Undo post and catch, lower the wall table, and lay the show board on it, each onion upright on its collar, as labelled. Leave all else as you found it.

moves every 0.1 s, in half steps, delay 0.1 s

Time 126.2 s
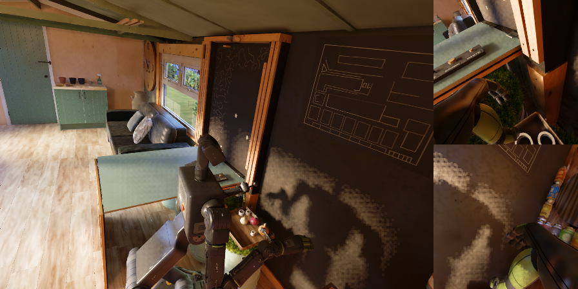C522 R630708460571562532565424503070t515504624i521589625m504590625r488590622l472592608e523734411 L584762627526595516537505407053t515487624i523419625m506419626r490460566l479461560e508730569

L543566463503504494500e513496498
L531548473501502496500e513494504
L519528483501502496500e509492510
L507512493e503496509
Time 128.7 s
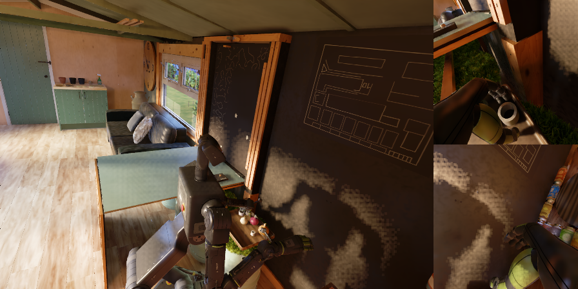C522 R630708460571562532565424503070t515504624i521589625m504590625r488590622l472592608e523734411 L597787623530594516536505407053t515488624i523419625m506419626r490460566l479461560e519725569

Lt500495500i500505500m500505500
hold
Lt500495500i500505500m500505500
Lt500496500i500505500m500505500
Lt500496500i500505500m500505500
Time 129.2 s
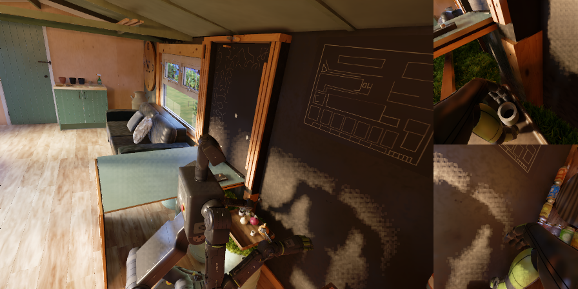C522 R630708460571562532565424503070t515504624i521589625m504590625r488590622l472592608e523734411 L597787623530594516536505407043t515483625i523424625m506424626r490460566l479461560e519725569

Lt500496500i500505500m500505500
Lt500496500i500505500m500505500
Lt500495500i500505500m500505500
Lt499500500i500501500m500506500
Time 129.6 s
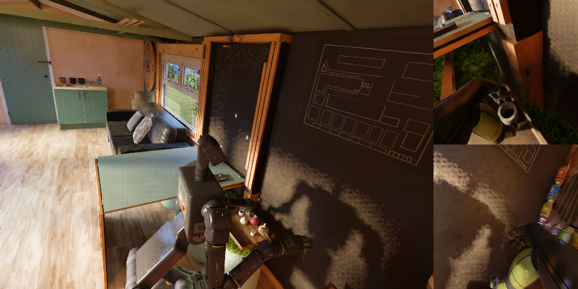C522 R630708460571562532565424503070t515504624i521589625m504590625r488590622l472592608e523734411 L597787623530594516536505407033t515479625i524430626m506430626r490460566l479461560e519725569

Lt500496499i500502499m500502499
Lt501490498i500504499m500503498r500500498l500500498
Lt501484496i499507498m500505497r500500497l501500497
Lt501489498i499505499m500504498
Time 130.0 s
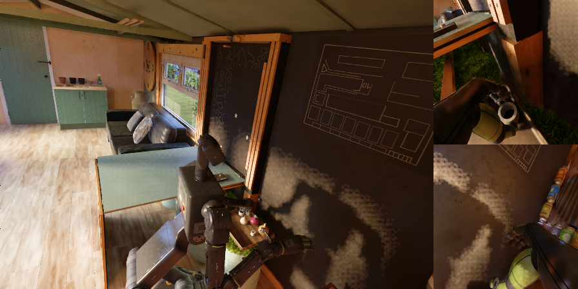C522 R630708460571562532565424503070t515504624i521589625m504590625r488590622l472592608e523734411 L597787623530594516536505407032t515478624i524431625m506431625r490460564l479461558e519725569

Lr500500497l501499497
Lr500500497
Ll500500498
Lr500500497l500500498
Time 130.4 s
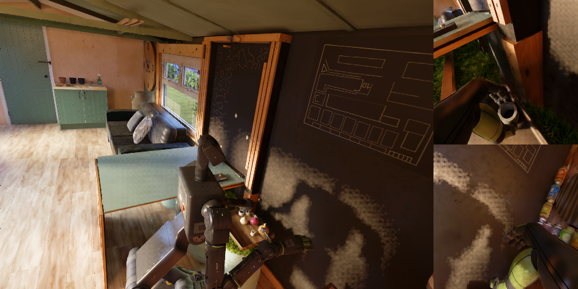C522 R630708460571562532565424503070t515504624i521589625m504590625r488590622l472592608e523734411 L597787623530594516536505407032t515478624i523431625m506431625r490460561l479460555e519725569

hold
L498488500r500499497l500499498
L498474502
L498452502l500499498
L493434503r499499499
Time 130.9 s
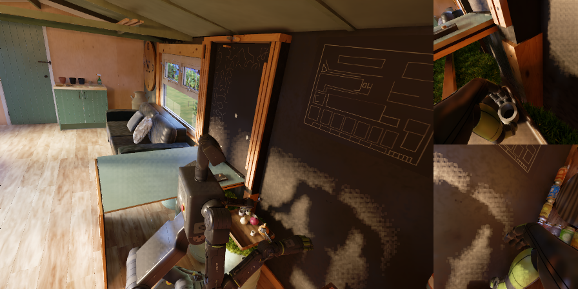C522 R630708460571562532565424503070t515504624i521589625m504590625r488590622l472592608e523734411 L596783623530594516536505407032t515478624i523431625m506431625r490459558l479459553e518726569

L476422510
L458414519500498500500t501489498i500506499m500505499r500499499l500499499e454510529
L443412525t501487498r500499499e448508534
L434412527t501486497i499507498m499506498e446504533
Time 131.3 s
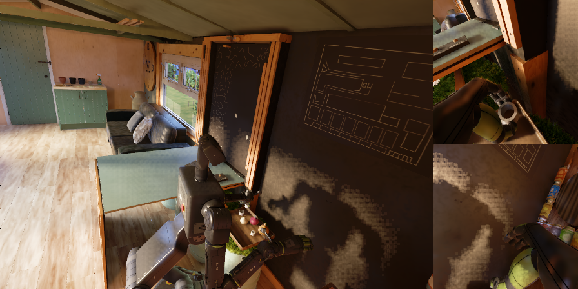C522 R630708460571562532565424503070t515504624i521589625m504590625r488590622l472592608e523734411 L590766626530594516536505407032t515478624i524431625m507431625r490458557l478458551e509728575

L428414532502498500500r500499499e444500533
L421422535i499508498
L417432536500498500500m500506498
L412440538
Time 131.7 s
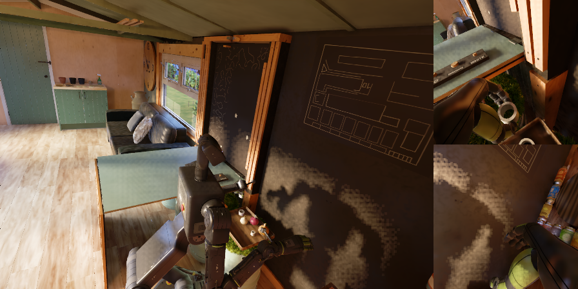C522 R630708460571562532565424503070t515504624i521589625m504590625r488590622l472592608e523734411 L574749632530594517537505407031t515477624i524431625m506431625r490457556l478458551e496728582

L406448541500498502500
L401458542500496502500
L399466544e421486523
L397470545500498500500e416484518
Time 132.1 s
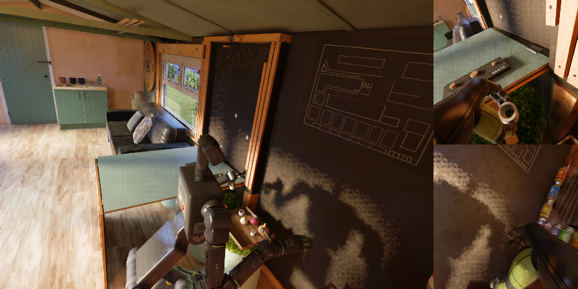C522 R630708460571562532565424503070t515504624i521589625m504590625r488590622l472592608e523734411 L553738641530594517539505408031t515477624i524431625m506431625r490457556l478458551e479726587

L395476545500498500500e417486508
L395484543502496500500e419486496
L395490545
L395494545
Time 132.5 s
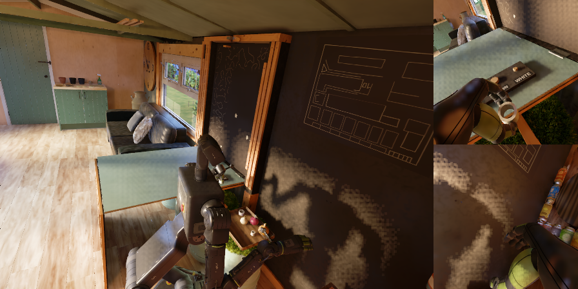C522 R630707460571562532565424503070t515504624i521589625m504590625r488590622l472592608e523734411 L530734651530594518540505409031t515477624i524431625m506431625r490457556l478458551e461723586

L397498543500496502500
L400498542
L404500540
L408502537502498502500
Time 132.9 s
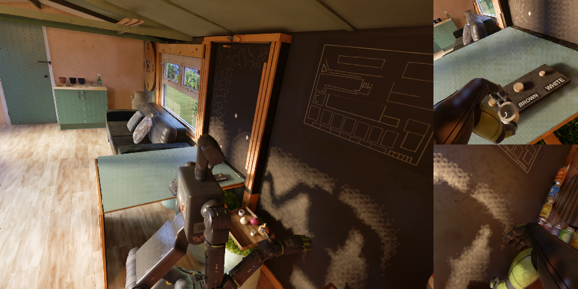C522 R630708460571562532565424503070t515504624i521589625m504590625r488590622l472592608e523734411 L508734661529594518541505409031t515477624i524431625m506431625r490457556l478458551e448720581

L415504534502496502500e460488483
L426502532e466486486
L445500525
L467500515
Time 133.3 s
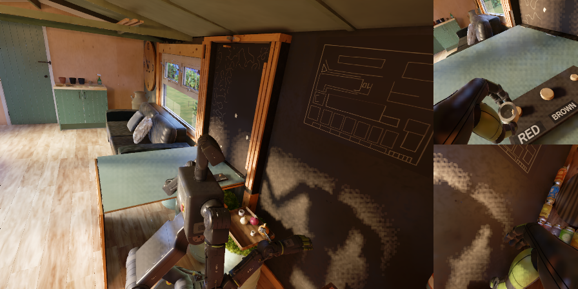C522 R629707460572562532565424503070t515504624i521589625m504590625r488590622l472592608e523734411 L490735668529594519543505410031t515477624i524431625m506431625r490457556l478458551e441718578

L487500506
L498498500
hold
hold
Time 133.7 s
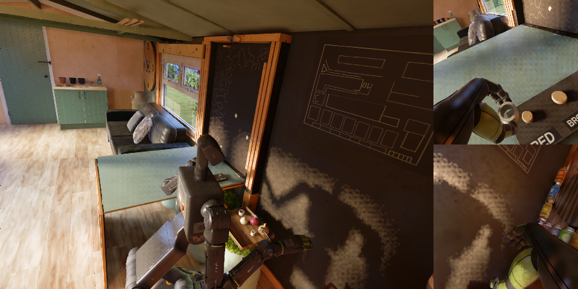C522 R629708460571562532565424503070t515504624i521589625m504590625r488590622l472592608e523734411 L487735669529594519543505410031t515477624i524431625m506431625r490457556l478458551e441718578

hold
hold
L504498499
L505498497
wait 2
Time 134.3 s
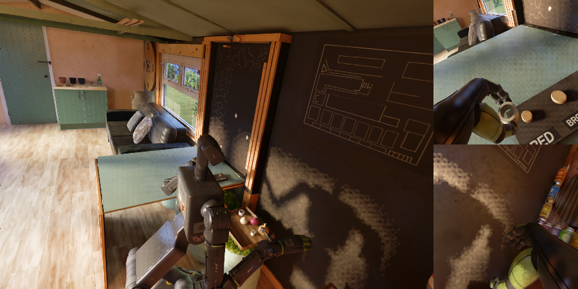C522 R629707460572562532565424503070t515504624i521589625m504590625r488590622l472592608e523734411 L487735669529594519543505410031t515477624i524431625m506431625r490457556l478458551e441718578

hold
L506502501
L511506504
L519514509498500500500
L526522515498500498500
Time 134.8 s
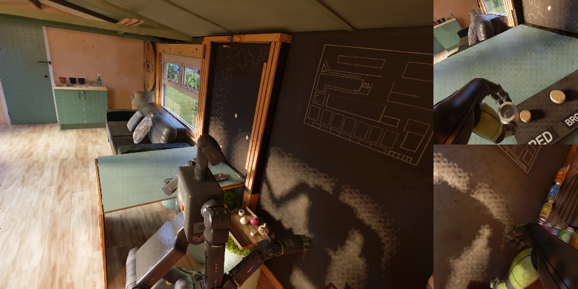C522 R629707460572562532565424503070t515504624i521589625m504590625r488590622l472592608e523734411 L489737670529594519543505410031t515477624i524431625m506431625r490457556l478458551e443718579

L530528517498500498500
L530530517498500500500
L521526510498500500500
L508520501
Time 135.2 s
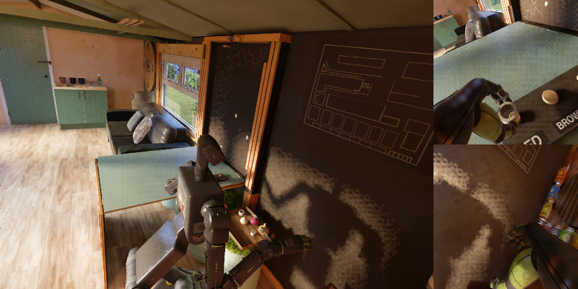C522 R630707460571562532565424503070t515504624i521589625m504590625r488590622l472592608e523734411 L495743674530594517543503410031t515477624i524431625m506431625r490457556l478458551e447719582

L502516498
L500514498
L500508498e496500499
L502506498e496498501
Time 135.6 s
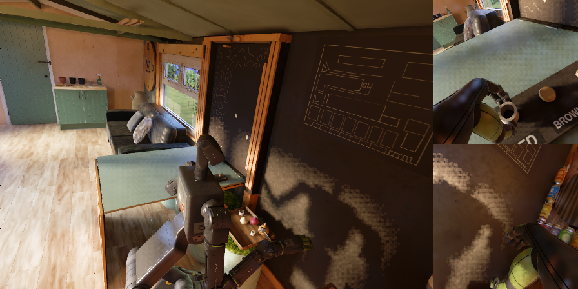C522 R629708460571562532565424503070t515504624i521589625m504590625r488590622l472592608e523734411 L495747674530594517543502410031t515477624i524431625m506431625r490457556l478458551e447720581

hold
hold
hold
Lt501493499i499504500m500503500
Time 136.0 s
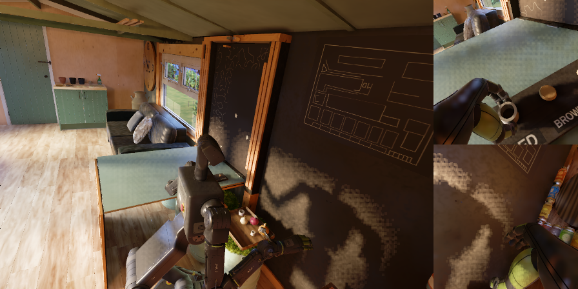C522 R629707460572562532565424503070t515504624i521589625m504590625r488590622l472592608e523734411 L495748674530594517543503410031t515477624i524431625m506431625r490457556l478458551e447720581

Lt501500500i500500501m500501500
Lt500502500i500498500m500498500
Lt500504500i500496499m500496499
Lt500508500i500491499m500490500r500501502l500501501
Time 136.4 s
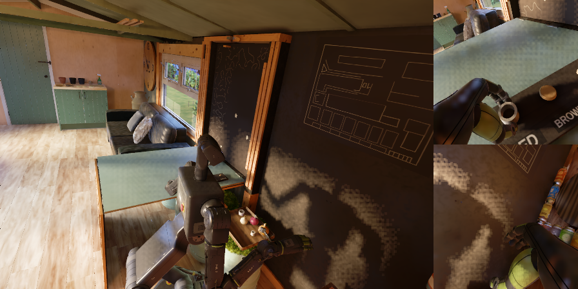C522 R630707460572562532565424503070t515504624i521589625m504590625r488590622l472592608e523734411 L495748674530594517543502410035t515480625i524429626m506430625r490457556l478458551e447720581

Lr500502506l501502505
Lt500504500r500501504l500501503
Lr500501503l501502505
Lr500501505l500501504
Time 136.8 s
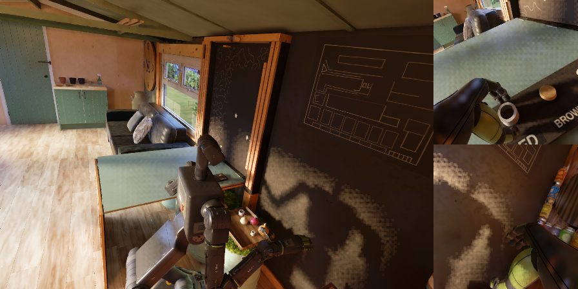C522 R630707460572562532565424503070t515504624i521589625m504590625r488590622l472592608e523734411 L495748674530594517543502410050t515486625i524421625m506421625r490459560l478459554e447720581

hold
L498488498r500500504l500500502
L497474495l501500501
L500458488500502500500t500496500i500501501m500501500
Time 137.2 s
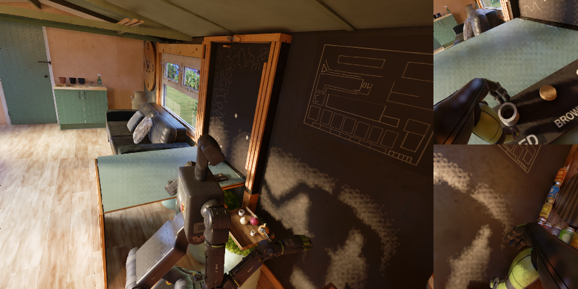C522 R630707460571562532565424503070t515504624i521589625m504590625r488590622l472592608e523734411 L495745674530594517543502410050t515486624i524421625m506421625r490460565l478461559e446720581

L506446477500504500500t500491499i499504500m500504499r500500499l501500499
L532452455500510500500t500497500i500502500m500502500r499500500l500500501
L565472428500520498500t500501500r500500501e494504487
L588488412500526498500r500500501e499510482
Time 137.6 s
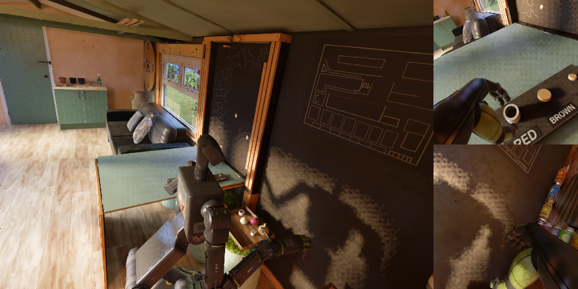C522 R629707460572562532565424503070t515504624i521589625m504590625r488590622l472592608e523734411 L499737666531594515537503407042t515481624i524423625m506423625r490460565l479461559e445719580

L595494407500526498500e507512485
L597494409499526496500e514514492
L598496411499528496500e521514497
L600498412499528496500e528514503
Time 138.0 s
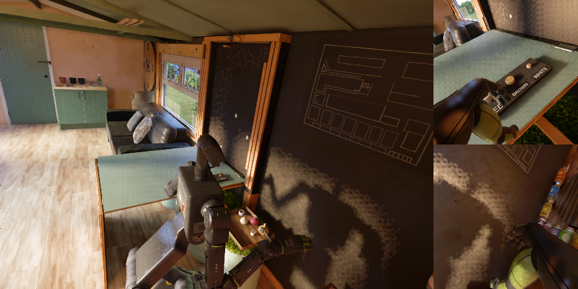C522 R630708460571562532565424503070t515504624i521589625m504590625r488590622l472592608e523734411 L520736646535593509519503402045t515483624i524423625m506423625r490460566l479461560e448722578

L598500413498528498500e534514506
L596504413500528498500e537516506
L594508411501528496500e542516503
L593512408499526496500e545518498
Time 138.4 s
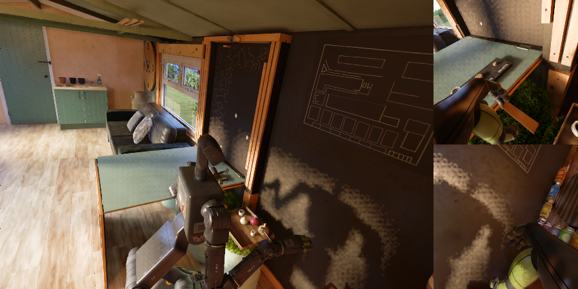C522 R630708460571562532565424503070t515504624i521589625m504590625r488590622l472592608e523734411 L541736627537593502498503400045t515483624i524423625m506423625r490460566l479461560e456726579

L591516408499526496500e550520492
L587522405499526496500e551522486
L585526405500526498500e550522480
L581532408500526498500e549520476
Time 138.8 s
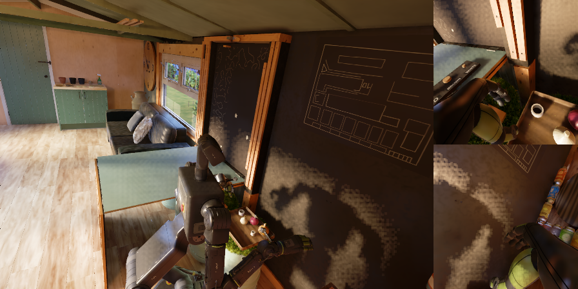C522 R630708460571562532565424503070t515504624i521589625m504590625r488590622l472592608e523734411 L561741606539592494478503402045t515483624i524423625m506423625r490460566l479461560e467730576

L578538412499524496500e543520473
L571546419499522496500
L565552426500520498500
L560560435500518498500
